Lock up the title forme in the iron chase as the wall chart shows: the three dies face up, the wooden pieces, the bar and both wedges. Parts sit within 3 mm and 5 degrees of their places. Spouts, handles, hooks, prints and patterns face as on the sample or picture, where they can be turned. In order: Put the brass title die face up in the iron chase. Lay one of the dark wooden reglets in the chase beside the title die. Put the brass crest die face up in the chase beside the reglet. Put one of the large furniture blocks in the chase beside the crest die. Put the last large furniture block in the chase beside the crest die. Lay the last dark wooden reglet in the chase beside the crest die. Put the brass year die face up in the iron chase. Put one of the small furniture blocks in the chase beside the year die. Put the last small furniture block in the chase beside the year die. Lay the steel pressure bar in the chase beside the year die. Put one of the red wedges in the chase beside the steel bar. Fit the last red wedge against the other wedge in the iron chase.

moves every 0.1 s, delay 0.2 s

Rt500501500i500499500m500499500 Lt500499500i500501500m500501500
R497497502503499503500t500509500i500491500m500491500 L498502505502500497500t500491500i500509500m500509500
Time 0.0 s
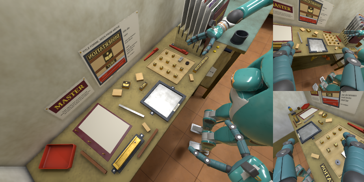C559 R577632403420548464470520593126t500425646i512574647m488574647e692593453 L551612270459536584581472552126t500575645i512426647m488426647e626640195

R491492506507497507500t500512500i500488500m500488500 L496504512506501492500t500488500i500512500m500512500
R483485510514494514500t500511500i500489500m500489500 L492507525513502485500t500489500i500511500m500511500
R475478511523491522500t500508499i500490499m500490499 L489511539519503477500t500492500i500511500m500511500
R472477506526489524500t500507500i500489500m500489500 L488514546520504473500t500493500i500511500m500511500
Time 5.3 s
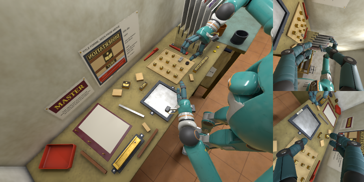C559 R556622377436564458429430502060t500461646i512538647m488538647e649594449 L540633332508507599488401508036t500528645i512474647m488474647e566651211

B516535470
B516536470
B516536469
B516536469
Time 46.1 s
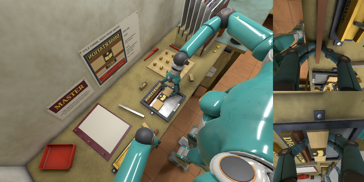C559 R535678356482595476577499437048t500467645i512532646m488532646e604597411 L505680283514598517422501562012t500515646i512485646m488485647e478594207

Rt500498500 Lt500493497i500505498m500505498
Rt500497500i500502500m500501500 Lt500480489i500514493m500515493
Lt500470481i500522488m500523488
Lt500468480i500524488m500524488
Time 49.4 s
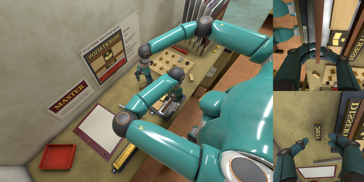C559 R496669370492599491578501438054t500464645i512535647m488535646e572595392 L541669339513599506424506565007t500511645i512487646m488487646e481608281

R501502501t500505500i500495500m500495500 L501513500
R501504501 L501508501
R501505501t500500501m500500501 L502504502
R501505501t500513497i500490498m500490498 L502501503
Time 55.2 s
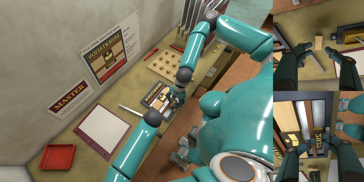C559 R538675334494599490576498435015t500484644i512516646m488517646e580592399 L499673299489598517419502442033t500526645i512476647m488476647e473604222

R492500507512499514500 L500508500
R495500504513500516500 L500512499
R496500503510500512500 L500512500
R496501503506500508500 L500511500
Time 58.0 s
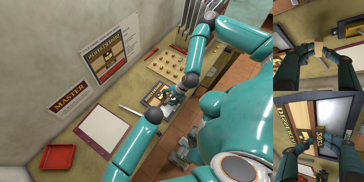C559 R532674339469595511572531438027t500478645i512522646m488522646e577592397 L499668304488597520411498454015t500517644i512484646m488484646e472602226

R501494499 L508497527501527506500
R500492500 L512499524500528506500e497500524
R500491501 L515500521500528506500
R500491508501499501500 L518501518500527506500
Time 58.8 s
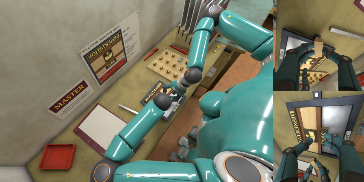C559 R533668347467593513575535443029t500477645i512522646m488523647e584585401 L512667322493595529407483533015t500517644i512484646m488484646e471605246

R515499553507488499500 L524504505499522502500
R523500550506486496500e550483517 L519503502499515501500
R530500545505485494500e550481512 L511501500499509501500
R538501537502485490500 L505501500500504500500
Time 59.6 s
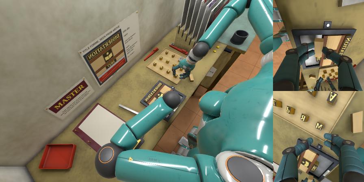C559 R562669382482598509597519484029t500477645i512522646m488523647e625573411 L524669324499595530425480563015t500517644i512484646m488484646e472606254

R541504503495490487500
R529503500496493490500
R518502499498496494500
R508501499499498497500
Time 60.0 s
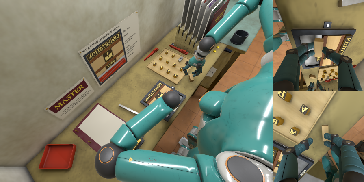C559 R577670383497600501600503496029t500477645i512522646m488523647e636572411 L524669324499595530425480563015t500517644i512484646m488484646e472606254

hold
hold
hold
R500500500
hold
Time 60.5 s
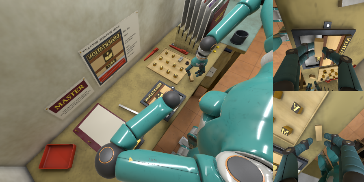C559 R579670383499600500600501497029t500477645i512522646m488523647e636572411 L524669324499595530425480563015t500517644i512484646m488484646e472606254

hold
R500502501t500498500i500502500m500502499 L501505500500501502500
R501504502 L502511499500501503500
R501507503m500501500 L503512499501501503500
R501508503501499499500 L503508501502500503500
R501511502 L503505501502500503500
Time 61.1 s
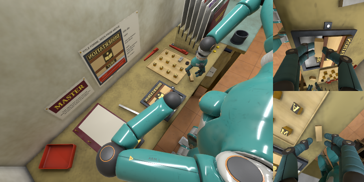C559 R580671383499600500600501497032t500475645i512524646m488524646e636572411 L524672324497595530426478564015t500517644i512484646m488484646e472608256

R501514501 L503503501502500502500
R500514500 L504503500
R500511500 L504505498
R500508500 L503507496
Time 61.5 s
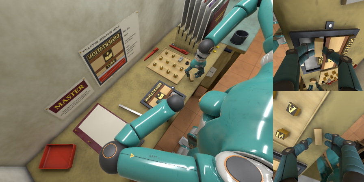C559 R580677384500600501600500498032t500475645i512524646m488524647e634575412 L525674324494594533427473563015t500517644i512484646m488484646e473611257

R500505500 L502507497
L501504498
R500501501
hold
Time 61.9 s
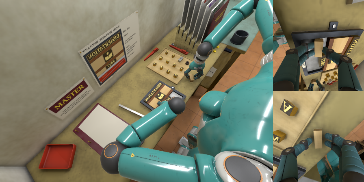C559 R580680384500600501600500498032t500475645i512524646m488524647e632576412 L527677323494594533427473563015t500517644i512484646m488484646e473613256

hold
Rt500504500i500496500m500496500 Lt500479491i500519492m500518492
Rt500511500i500489500m500489500 Lt500493498i500507498m500506498
Rt500508498i500494499m500494498 Lt500501500i500499500m500499500
Rt500502500i500498500m500497500 Lt500502500i500498500m500498500
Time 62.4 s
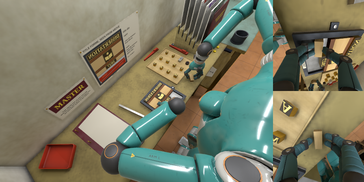C559 R580680384500600501600500498025t500478645i512521646m488521647e632577412 L527677323494594533427473563016t500517645i512484646m488484646e473613256

Rt500505499i500497499m500496499 Lt500502499i500497500m500497500
Rt500517494i500486496m500486496
Rt500528486i500477491m500477491
Rt500531482i500475489m500475488 Li500498500m500498500
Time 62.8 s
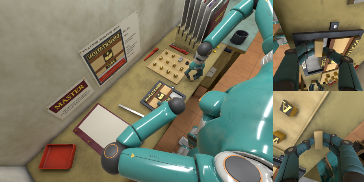C559 R580680384500600501600500498017t500483645i512517646m488517646e632576412 L527677323494594533427473563021t500520644i512481646m488481646e473613256

R500499500t500530483m500476489 Lt500501501i500498500m500498500
R500496499t500528485i500477490e500495499 L499497501t500502501i500498500
R500491499e504492499 L498495502
R500484500m500477490e507490497 L494495504i500499500m500499500e498492501
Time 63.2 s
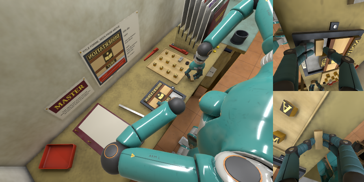C559 R580679384500600501600500498015t500484644i512516646m488516646e633576412 L526677323494594533427473563024t500521645i512479646m488479646e473613256

R500481500t500527486 L491498506e498492500
R494479499501502502500i500478490 L491499508t500501500
R488482497502504504500 L493500506
R479487493503508506500 L496500503
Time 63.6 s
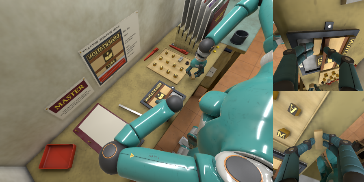C559 R579671384499600501600501497015t500484644i512516646m488516646e636572411 L523675326494594533427473563026t500522645i512478646m488479646e473610256

R470492490504511509500
R466496486504514510500 L501498500
R467498483503515509500 L502496498
R469499479502515508500 L502494498
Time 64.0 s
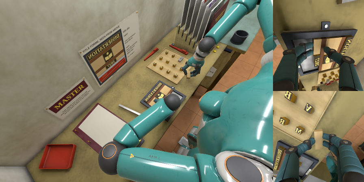C559 R567667380488599508598513482015t500484644i512516646m488516646e628571411 L522675327494594533427473563027t500523645i512478646m488478646e472609256

R471500476502515507500 L501493499
R474502473500515506500 L500491500
R477503471499515504500e457507490 L498489500500501501500
R481503468498515502500e456507487 L492489500499506503500
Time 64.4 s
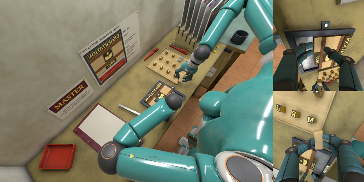C559 R554667370480597514589523462015t500484644i512516646m488516646e610574410 L523672326494594533427473563027t500523645i512478646m488478646e472608256

R485503466498514501500e458508485 L484490499498512506500
R489505468497513499500 L470493498495522511500
R491503473497511499500 L457494498493532514500
R495503480498507499500 L451498497489537512500
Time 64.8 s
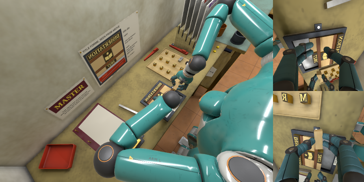C559 R547669356482597515579523443015t500484644i512516646m488516646e592577404 L515668326490594532443469576027t500523645i512478646m488478646e471600253

R498502488499504499500 L450501497486539510500e499474488
R499501495 L452503498485538506500e500476496
R500501499 L455504499485536503500e501484502
L459505499485534499500
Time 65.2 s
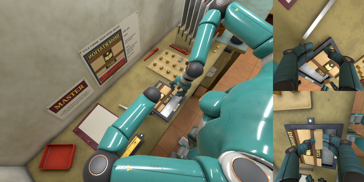C559 R545670350484598514575521437015t500484644i512516646m488516646e586580401 L492668325492598518503482598027t500523645i512478646m488478646e470590248

L463505499486532497500
L472505499489525496500
L482503499493516497500
L491502500496508498500
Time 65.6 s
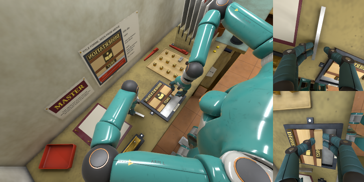C559 R545670350484598514575521437015t500484644i512516646m488516646e586580401 L479670325499600503540497592027t500523645i512478646m488478646e471589252

hold
hold
L500500500
hold
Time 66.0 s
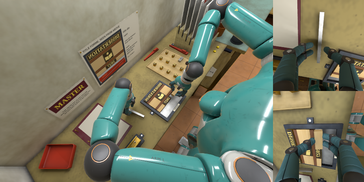C559 R545670350484598514575521437015t500484644i512516646m488516646e586580401 L477671325501600500546500589027t500523645i512478646m488478646e471589253

hold
R500504499502500501500 L500502500
R499509497503500502500 L500504501t500495499i500504499m500503499
R500510497503500503500 L501506502500501500500t500498500i500502500m500502500
R500508497503500503500 L501508502t500495499i500505499m500504499
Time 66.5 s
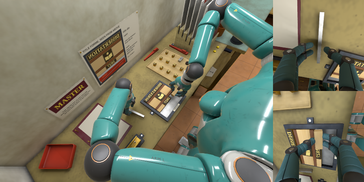C559 R545672350483597516575523438015t500484644i512516646m488516646e584581400 L476671325501600500546500589026t500522645i512479646m488479646e471590254

R499505497503500503500 L501511501t500501501i500500501m500500501
R499503497502500502500 L500514500
R502503497 L500513500
R504505497 L500511500501500500500i500499500
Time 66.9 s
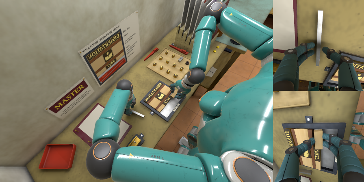C559 R544674349479596520573529438015t500484644i512516646m488516646e581584399 L477676325501600500547500588022t500520645i512481647m488480646e471593255

R504507497 L500508500
R503508499 L500506500
R501505500
Rt500526487i500477490
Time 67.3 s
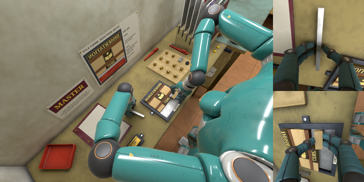C559 R546677347479596520573529439015t500484644i512516646m488516646e580586398 L477680325501600501547499588023t500521646i512480647m488480647e471595255

hold
hold
Rt500514495i500488496m500488496 Lt500495500i500505500m500505500
Rt500501500i500499500m500499500
Rt500499500i500501500m500501500 Lt500495500i500505500m500505500
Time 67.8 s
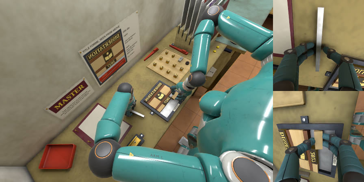C559 R546677347479596520573529439016t500484645i512516646m488516646e580587398 L477680325501600501547499588022t500520646i512481647m488481647e471595255

Rt500498499i500503500m500503500 Lt500495500i500505500m500506500
Rt500498499i500503500m500503500 Lt500495500i500505500m500505500
Lt500495500i500505500m500506500
Lt500498499i500501499m500502499
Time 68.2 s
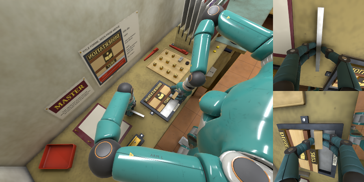C559 R546677347479596520573529439021t500481645i512519646m488519647e580587399 L477680325501600501547499588010t500514646i512487647m488487647e471595255

Rt500499501i500501500m500502500 Lt500487493i500510495m500510495
Rt500499501 Lt500475486i500519491m500519491
Lt500468480i500525487m500525487
R500499500 L500497500
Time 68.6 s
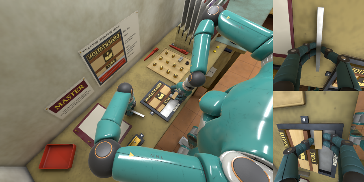C559 R546677347479596520573529438025t500479645i512521647m488521647e580587399 L477680325501600501547499588006t500512645i512488646m488488646e471595255

R499496501 L500493500m500525487
R497495503t500499500 L500486500t500471482
R493497506i500501500 L500481500
R490499507 L503477500501498500500
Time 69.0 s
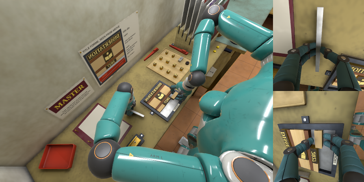C559 R545676348479596520573529439025t500479645i512521647m488521647e581585399 L477677325501600501547499588006t500511644i512488646m488488646e471593255

R491499507 L508477501502495501500
R494500505 L518481502505489503500
R497500502 L529486503508482504500
R500499500 L536489503510478503500e500490497
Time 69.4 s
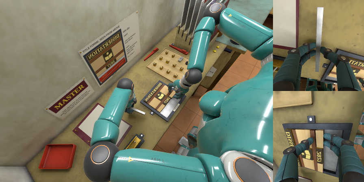C559 R542676351479596520573529439027t500478645i512522647m488522647e582584399 L482668326498600506536495593006t500511644i512488646m488488646e471589252

R502496499 L539492505510476502500
R503495499 L540495505508475501500
R502494499 L541495506507475500500
R501493499 L541497506505475499500
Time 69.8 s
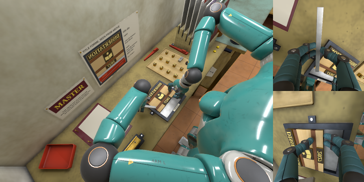C559 R542674351479596520573529439027t500478645i512522647m488522647e582584400 L497665327492598516506484599006t500511644i512488646m488488646e471586253

R500491500 L540499505503475498500
R501489505 L540500506502475497500
R505488513501499501500 L540502506500475497500
R510489527502499501500e527485513 L540503506498475496500e514507541
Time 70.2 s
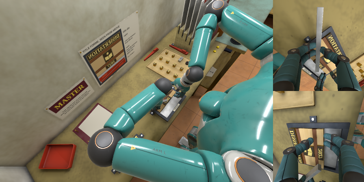C559 R543671351479596520573529439027t500478645i512522647m488522647e583581400 L514664329488598517470480593006t500511644i512488646m488488646e473589265

R515492544503500500500e541484518 L540504507497475496500
R518494556504500497500 L538505507495476496500
R519496560504500494500 L534506506494478497500
R518496560505501492500 L525504504494483498500
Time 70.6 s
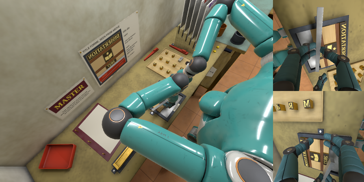C559 R550667372481595525575530441027t500478645i512522647m488522647e600574407 L533666332489599506435488575006t500511644i512488646m488488646e480593282

R518496560506502489500 L516502502496489498500
R518497560506502485500 L509501501498494499500
R518498560506502482500
R517499561506502479500e497496498 L500500500
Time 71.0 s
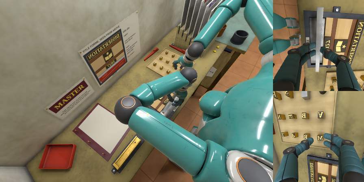C559 R559665398500595532578520441027t500478645i512522647m488522647e615571410 L540668332490600499424493565006t500511644i512488646m488488646e485596290

R517500561507503476500
R516500561508504473500
R517503561508504470500
R515503557508504470500
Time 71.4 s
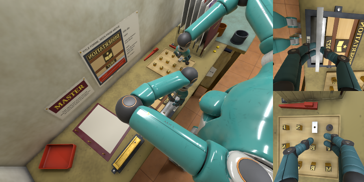C559 R567665422531587538578500438027t500478645i512522647m488522647e610572409 L540668332490600499424493565006t500511644i512488646m488488646e486596290

R513504552507504470500
R510504540506503475500e462528489
R506503525505502483500
R503501513504501490500
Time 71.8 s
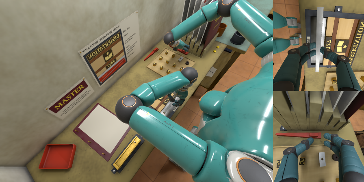C559 R575666443566563541568473432027t500478645i512522647m488522647e594583406 L540668332490600499424493565006t500511644i512488646m488488646e486596290

R502501505
hold
R500500500
hold
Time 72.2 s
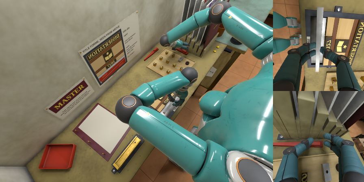C559 R576666447571556542565469430027t500478645i512522647m488522647e590586405 L540668332490600499424493565006t500511644i512488646m488488646e486596290

Lt500472483i500525487m500526486
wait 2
R500501501t500491500i500508500m500508500 L501508500499500499500
Rt500488500i500511500m500511500 L502515499
R501503502 L502516499499501499500
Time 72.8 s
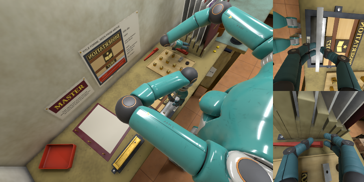C559 R576666447571556542565470431030t500476646i512523647m488523647e590586405 L540669332491600498424494565006t500511644i512488646m488488646e486597290

R502502503500499500500 L501512501
R502503503 L501507501
R502504503 L501503502
R501505502 L502501503
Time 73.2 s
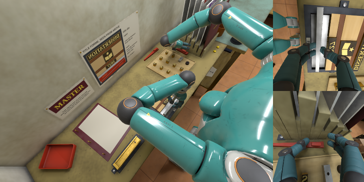C559 R577667448571556543566469431049t500466646i512532647m488532647e591587405 L541675332492600497425495566006t500511644i512488646m488488646e486601291

R501506502
R501509501 L501502501502500498500
R500513500 L500504500504500497500
R500514500 L499505498505500496500
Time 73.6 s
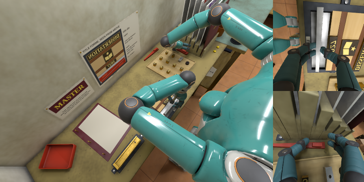C559 R577670449571556543566469431050t500466646i512533647m488533647e590589405 L541676333493600498425495566006t500511644i512488646m488488646e486601291

R500512500 L499505498504500497500
R500508500 L500503499502500498500
R500505500
L500499500
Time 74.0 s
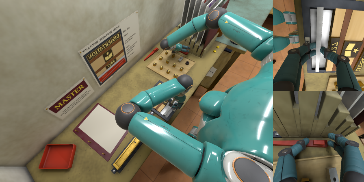C559 R577675449571556543566469431050t500466646i512533647m488533647e589593405 L541678333497600504424495565006t500511644i512488646m488488646e484604287

R500501500
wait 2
L500500500t500485493i500513494m500514494
Lt500499500i500501500m500501500
Lt500501500i500499500m500499500
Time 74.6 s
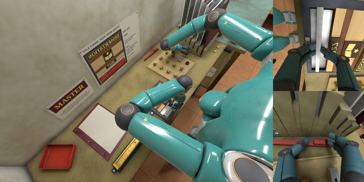C559 R577676449571556543566470431049t500466645i512533647m488533647e589594405 L541678333497600504424495565006t500512645i512488646m488488646e484604287

Rt500499500 Lt500502500i500497500m500497500
Lt500502499i500497500m500497500
Lm500497500
Li500497500m500497500
